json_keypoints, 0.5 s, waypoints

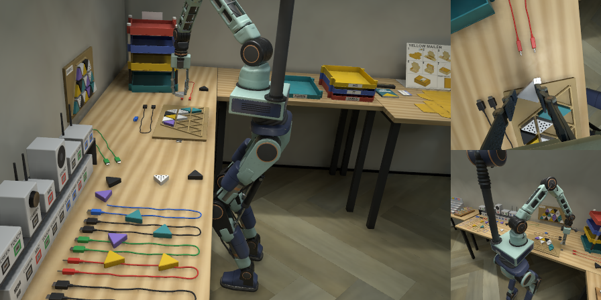R 437 -254 90, 1 -1 -100, -96 -27 -1, 46. Base. Camera -204 1808 788, 16 -89 -43, -97 -21 7
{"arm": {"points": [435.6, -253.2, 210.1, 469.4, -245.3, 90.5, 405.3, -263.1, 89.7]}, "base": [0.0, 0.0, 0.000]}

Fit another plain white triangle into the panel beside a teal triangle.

{"arm": {"points": [331.6, -218.0, 198.2, 362.1, -211.2, 78.3, 301.8, -225.1, 78.1]}, "base": [-0.1, 0.0, 0.000]}
